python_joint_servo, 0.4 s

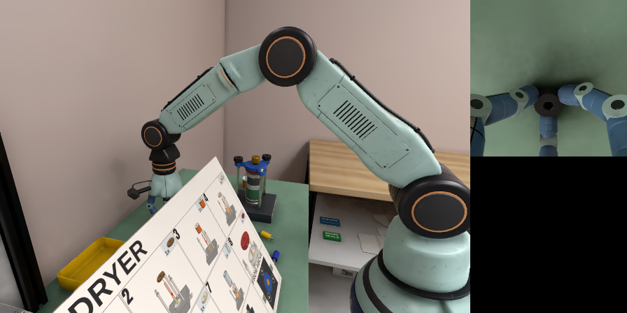R joints 3 34 84 1 52 55, 546 -33 16, 0 0 -100, 52 -85 0, 22, tips 0 -19 146, 17 9 146, -16 9 146. Torso joints 223. Base. Camera 203 543 448, 24 -91 -35, -96 -27 3
arm.servo_j([0.059, 0.593, 1.467, 0.014, 0.909, 0.957])
arm.gripper.move(0.022)
arm.move_thumb(0.000, -0.019, 0.146)
arm.move_index(0.017, 0.009, 0.146)
arm.move_middle(-0.016, 0.009, 0.146)
torso.move(0.223)
base.move(0.000, 0.000, 0.000)

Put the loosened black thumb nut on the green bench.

arm.servo_j([0.058, 0.593, 1.467, 0.014, 0.909, 0.956])
arm.gripper.move(0.039)
arm.move_thumb(0.000, -0.029, 0.146)
arm.move_index(0.025, 0.014, 0.146)
arm.move_middle(-0.026, 0.015, 0.146)
